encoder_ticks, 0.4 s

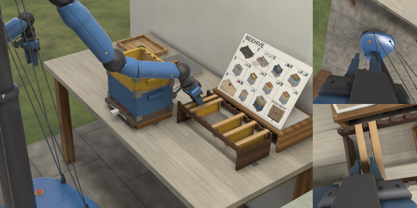R joints 31 24 53 9 -51 -19, 599 -492 126, 45 -13 -88, -27 -96 0, 28. L joints 5 -36 139 0 -102 -5, 215 228 238, 1 1 -100, 0 -100 -1, 32. Torso joints 818. Base. Camera -1025 -1600 1381, 64 54 -54, 65 -76 1
2396,2327,2654,2149,1469,1831,28,2100,1636,3629,2045,882,1993,32,818,0,0,2048

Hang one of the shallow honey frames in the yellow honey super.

2396,2327,2653,2149,1469,1831,0,2100,1637,3629,2045,882,1993,32,818,0,0,2048
